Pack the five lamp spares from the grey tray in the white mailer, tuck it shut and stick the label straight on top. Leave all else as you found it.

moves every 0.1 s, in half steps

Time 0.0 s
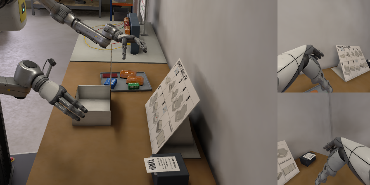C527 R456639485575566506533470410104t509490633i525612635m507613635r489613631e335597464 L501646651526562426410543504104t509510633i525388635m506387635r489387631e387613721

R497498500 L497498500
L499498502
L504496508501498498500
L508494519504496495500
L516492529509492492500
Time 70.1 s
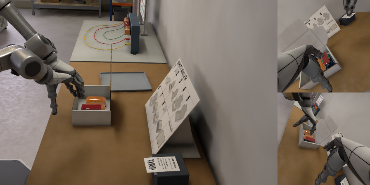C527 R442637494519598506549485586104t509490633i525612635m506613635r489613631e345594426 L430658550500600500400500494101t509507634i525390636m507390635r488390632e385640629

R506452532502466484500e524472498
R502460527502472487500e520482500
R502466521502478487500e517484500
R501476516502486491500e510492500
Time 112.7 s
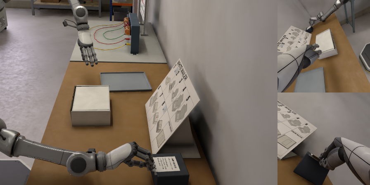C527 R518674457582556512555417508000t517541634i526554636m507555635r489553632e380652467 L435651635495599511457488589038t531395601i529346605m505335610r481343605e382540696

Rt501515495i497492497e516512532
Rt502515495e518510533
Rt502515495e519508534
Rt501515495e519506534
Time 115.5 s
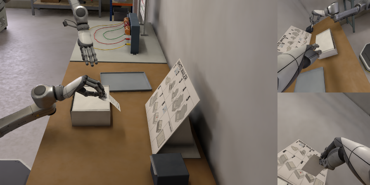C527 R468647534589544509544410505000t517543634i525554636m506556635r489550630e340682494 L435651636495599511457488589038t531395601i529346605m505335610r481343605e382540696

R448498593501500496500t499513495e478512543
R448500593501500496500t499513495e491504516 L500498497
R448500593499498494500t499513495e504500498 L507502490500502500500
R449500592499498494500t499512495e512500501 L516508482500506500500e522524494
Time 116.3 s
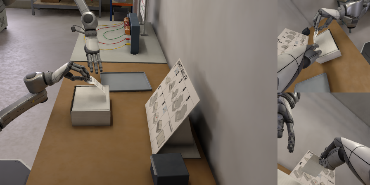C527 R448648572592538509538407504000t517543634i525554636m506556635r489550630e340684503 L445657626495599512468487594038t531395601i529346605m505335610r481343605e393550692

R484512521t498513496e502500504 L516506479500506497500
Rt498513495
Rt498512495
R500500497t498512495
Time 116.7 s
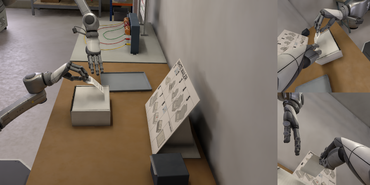C527 R446649574592537509537407504000t517543634i525554636m506556635r489550630e340684503 L447657624496599512469488594038t531395601i529346605m505335610r481343605e395552690

Rt498512495
Rt498512495
Rt498512496
R498500496t498512496 L498498496
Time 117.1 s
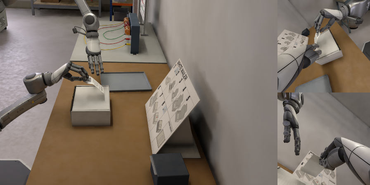C527 R447649573592537509537407504000t517543634i525554636m506556635r489550630e340684503 L447657624496599512469488594038t531395601i529346605m505335610r481343605e395552691

R499500494t498512496i499493498
Rt497513496
Rt497512495
Rt497512495
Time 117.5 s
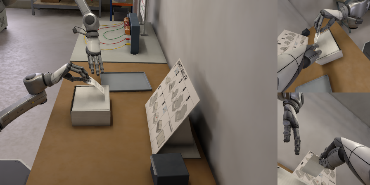C527 R447650573592537509537407504000t517543634i525554636m506556635r489550630e340683503 L447658624496599512469488594038t531395601i529346605m505335610r481343605e395552690

R497502498502500501500t497512495 L498498496
R496514495509500502500t497513496 L499504484
R499530492515500504500t497513496 L501510466
R499542492510500510500t497513496 L504520438
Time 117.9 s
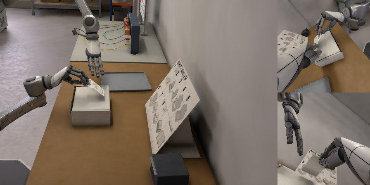C527 R447653572592538511539408499000t517543634i525554636m506556635r489550630e338684502 L447659621496599512469488594038t531395601i529346605m505335610r481343605e397553688

R498546493504500518500t497512495 L507530418
R495542496500500523500t497512495m500495498e493502502 L506536415
R491538498498500523500t497512495e506498492 L505538424
R491534498497500520500t497512495e504498495 L502540447
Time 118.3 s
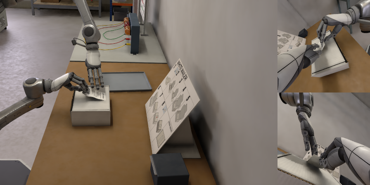C527 R446663572585551512552415498000t517543634i525554636m506556635r489550630e336684502 L449667604496599512469487594038t531395601i529346605m505335610r481343605e406557674

R493530500498500519500t497513495m500496498e496500505 L500542473
R494522501498500516500t497513495 L499536492
R494516501499500512500t497513496 L494530501
R497510500t497512496 L494524508
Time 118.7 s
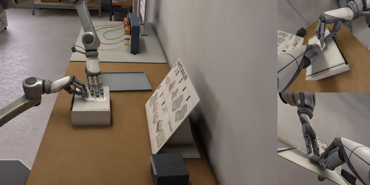C527 R444669572578561511562421499000t517542634i525554636m507556635r489552631e335684502 L449675601496599512469488594039t531395601i529346605m505334609r481343605e410564671

Rt497512496r500498499 L496522512m500501501
Rt497513496i498494498 L495522514m500501502
Rt497513496 L494524515i500501501m500501502
Rt497513495 L495524514m499503504r500501501
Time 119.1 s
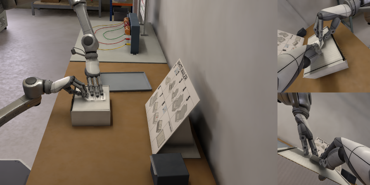C527 R445669572578561511562421499000t517542634i525554636m507556635r489553631e335684503 L449678603498600509469491595044t531395601i529342600m505327601r481340602e409568676

Rt497513495m499497499r500496498 L494522511i500502503m499505507
Rt496513495 L496518509m499507510
Rt496514495i499495498 Li500504505m499509512r500505506
Rt496514495m500498499 Lt500501501i500505507m499511514
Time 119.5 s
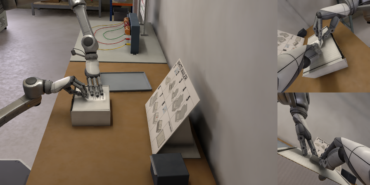C527 R445669572578561511562421499000t517542634i525553635m506555635r489553631e335684503 L449679603499600507469493595045t531395600i529341599m506326599r481339600e408571678

Rt496514495 Li500506508m498513516r500506507
Rt497510496i499497499r500496498 Li500507508m498513516r500507508
R502494497t499504499i500499500m500499500r500499499 Li500506508m498513516
R507490498t500500499i500501500m500501500r500501500 Li500507508m498514517r500507508
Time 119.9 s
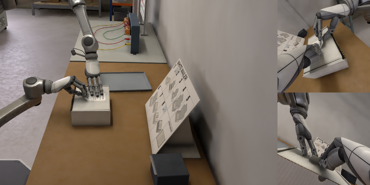C527 R445669572578561511562421499000t517541634i525553635m506555635r489553631e336684503 L449679603499600507470493595044t530395601i529342601m505328601r481341602e408571678

R504492498500502500500t500499500 Li500508509m498515517
Ri500501501m500502500r500501500 Li500509509m498516518
R497496498i500502501r500501500 Li500507508m498518520r499507508
R495496496t500498500i500503501m500504500r500503500 Li499507508m498521521r499508508
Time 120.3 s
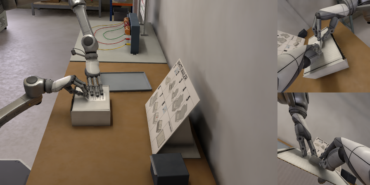C527 R446668572578562511562422498001t517538635i525555636m506557635r489555632e336684504 L449679603500600506470494595042t530395601i529345604m505330604r481343604e408571679

R492496497t499494499i500507500m500508500r500508500 Lm498519520r499507508
R492496497t499494499i499505499 Lm498520520r500507508
R490494497i500507499r500507500 Li499506506m498521521
R487492498t500499499i500506499 Lm498522521
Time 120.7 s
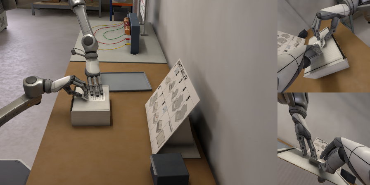C527 R445668571578562511562422498016t515531634i524562635m506564635r489564632e335684503 L449678603500600505470495595040t530395601i529347606m505332607r481345607e407571679

R484490498i501504500 Lm498523521
R482490497t500502499 Li499504504m498523521r499505505
R482490497 Li499503503
R482490497t501504499 L494522505i499502502m496523520
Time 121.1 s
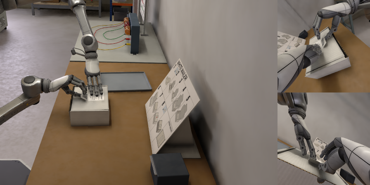C527 R443668571578561511562421498018t515530634i525565635m506565635r489565632e334684503 L449678603501600505470496595038t530395601i530348608m507333609r482346608e407572681

R482490497 Li498501501m495523520r499503503
R482492497t501505499 Li498501500m494523520r499502502
R486492499 Li499500500m493523520
R486492499t501506499 Li499500500m492523520r498501501
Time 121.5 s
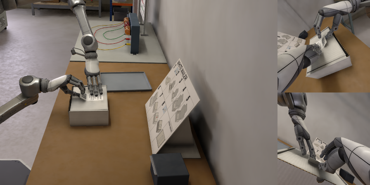C527 R441667571578561510562421498017t515532634i525564635m506565635r489565632e332684503 L449678604501600504471496596038t530395601i528348607m508334609r481346608e407572681

R486490499 Li500499499
R486490499t501506499 Lm491523520r498500500
Lr499500500
Li500498499m490524521r499500499
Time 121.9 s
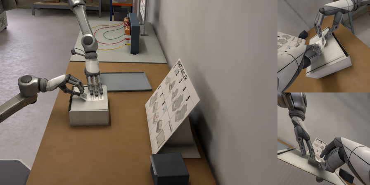C527 R440667571578561511562421498013t516535634i525564635m506565635r489565632e331684503 L449678604501600504471496596039t530395601i528347606m507333609r480345608e407572681

Rt500501499 Li501498498r500499499
Rt500499500
Rt500499501 Li501498498m496525522
Li500499498m497526522r501500499
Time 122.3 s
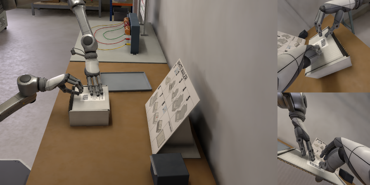C527 R439666571578561511562421498012t516536634i525564635m506565635r489565632e331684503 L449678604501600505470496595040t530395601i529346606m501333608r480344606e407572680

R502500501 Lm498526522
Lm499526523
Lm499527523
Li500498497m500527523r500499500
hold
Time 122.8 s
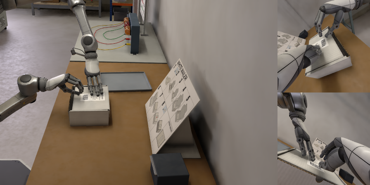C527 R439666571578561511562421498012t516536634i525564635m506565635r489565632e331684503 L449678604501600505470496595039t530395601i529347607m502333609r480343605e407572681

Li500497496m500527523
R494500495500498500500r500501500 Lm500527523
R478500489499494502500 Li500497495m500527523
R456498479497490500500t500499500i500501500m500501500r500501500e473492452 Li500497495m500528523
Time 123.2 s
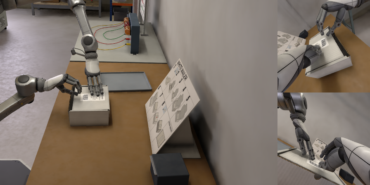C527 R436666570577562513562422501012t516536634i525564635m506565635r489566632e329684501 L449678604501600505469496595039t530395601i529346606m503333609r480343605e407572681

R434498468494486501500r500501500e457486428 Li500496493m500528523
R426506465494480501500t500498500i500502500m500502500r500501500e446476415 Li500496492
R429524464494478501500r500501500e445466406 Li500497496m500529523
R452548474493478502500
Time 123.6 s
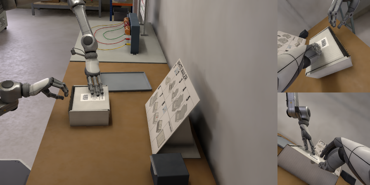C527 R421669563575563520562422513016t516534634i525566635m506567635r489567632e319679483 L449678603501600505469496595041t530395601i529342601m504334609r480343605e407572680

R482568487493480502500 Li500502503
R507568498494484501500 Lm501528523
R519546502
R520524503500496500500 Li500501501
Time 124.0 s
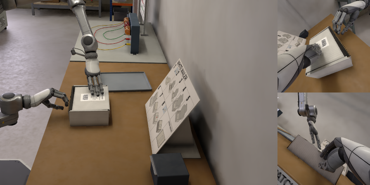C527 R422681562573564525560423521016t516534634i525567635m506567635r489567632e317676476 L449678604501600505469496595040t530395601i529345604m505334609r480343605e407572681

R520512503
R516506502 L484522501517496510500m500529523
R510504500 L474522498514490511500
R506504499 L462520494514486511500
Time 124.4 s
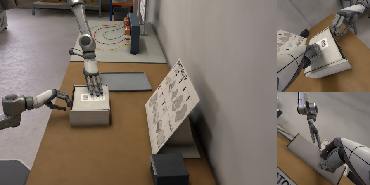C527 R424682563573563526560423521015t516534634i525567635m506565635r489567631e319676476 L447678603500600504465496594040t530395601i529345604m502334609r480343605e407571680

Rm500502501 L453520492516484512500m504529523
L447518490516482509500m505529523
Rr500501500 L444518491514482511500
Rm500503502 L444518491514484511500
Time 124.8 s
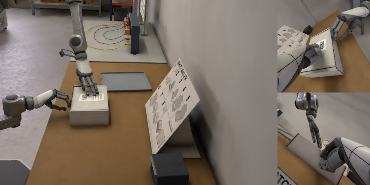C527 R425682563573564526560423521015t516534634i525567635m506565635r489567631e319676476 L438678600499600505450496586039t530395601i529345604m497335610r481343605e408564676

L444518491513484512500m510527522
L442518491513486512500m512527522
Rm500504501r500501500 L440516490513486512500m513526522
L441514488513486512500m514526522e518462416
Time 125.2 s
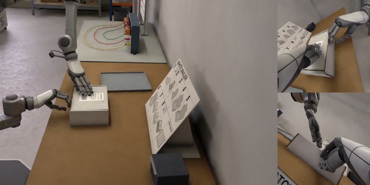C527 R425682563573563526560423521015t516534634i525567635m506565635r489567631e319676476 L428678597498600504438495578039t530395601i529345604m499336611r481343605e409558669

L442514487513488512500m511525521
L455498484510486513500m511525519e510466433
Rm501504501 L472472477510486513500m511525519e500454447
L504464475512488511500m508524517e497454458
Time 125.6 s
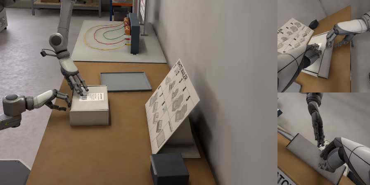C527 R425682562573564526560423521016t516534634i525567635m506566635r489567631e319676476 L422674593495600505429493570032t530395601i529345604m509348623r481343605e410552661

Rm501505502 L542470477508492509500m504516510e497466468
R500500500499500502500 L574480481505496506500m503505503e500478470
R499500502m500503501 L590490487m501497498e504490468
Rm499501500 L574504491m493481488
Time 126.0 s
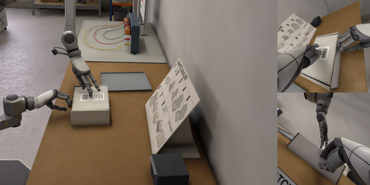C527 R425683562572564526561423522017t516534634i525567635m507569636r489568631e319676476 L438670589490599508427487567027t530396601i529345604m514360631r481343605e410548655

L540524497m492480486
Rm499500500 L507536500m494484487
L490536507m496491491
Rm500498499 L480534510m496494493
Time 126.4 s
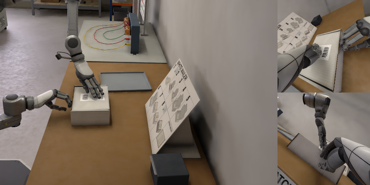C527 R425682563572564526560423522017t516534634i525567635m506569636r489568631e319676476 L441675589492599507427489567038t530396601i529345604m507336612r481343605e412554656

R500500500 L472532507m495495495
L462524501m496499499
Rm500499500 L450516497m499501501r501500500
L440512497m502503505
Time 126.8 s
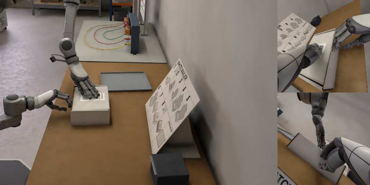C527 R425683562572564526561423522016t516534634i525567635m506567635r489568631e320676476 L433679589494600506426492567044t530395601i528343602m500328601r480340601e413559659

L435510496i501502503m502504506r502502503e503510500
L438504496m503505507r502503504e502512504
L445496496i501503504m504507509e500504503
R490496500e500496493 L461478498i501503504m505507508e494488508
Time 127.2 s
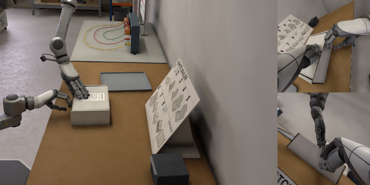C527 R425683562572564525561423522016t516534634i525567635m506567635r489568631e319676476 L422678588493600507426490567042t530395601i529345605m503330604r481342604e413561662

R474490495 L480452500504504505500m504506508r501502502e486464515
R462480487t499497500i500504500m500503500r500503500 L503440522503510502500i500500499m502506507r500502502
R461472478501498498500t499495500i500505500m500505500r500505500 L520444557502518501500m500502502r499500500
R470470473501498496500t500497500i500503500m500503500r500503500 L526452585500522503500i500499498m499500500
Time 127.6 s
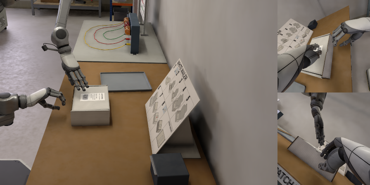C527 R418678559572564527560423522023t515531634i525570635m506570635r489571631e315673472 L424666595492599509433488573038t530395601i529346605m506336612r481344606e407552670

R486474472501498496500t499496500i500504500m500504500r500504500 L524456598500520503500i500499499m499498498
R493476472t500498500i500502500m500502500r500502500 L514458601500512500500
R496476472501498498500t499495500i500505500m500505500r500505500 L500460603500506500500
R496476469502498497500t500498500i500501500m500502500r500501500e498480469 L489460602
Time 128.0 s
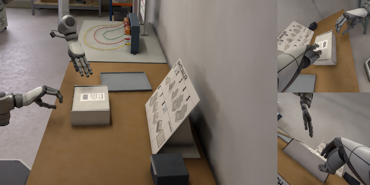C527 R417673553573562528558422522031t515527634i525574635m506574635r489575631e312669465 L426657617493599509440489579039t530395601i529345604m505335610r481343605e393542686

R496476469501498496500t499496500i500504500m500504500r500504500e498480469 L486462599
R494476471t500498500i500502500m500501500r500501500e496480472 L486468585
R496476472501500496500t499495500i500505500m500505500r500505500e496478472 L489478562
R497476470t500498500i500501500m500502500r500502500e495478474 L492486537
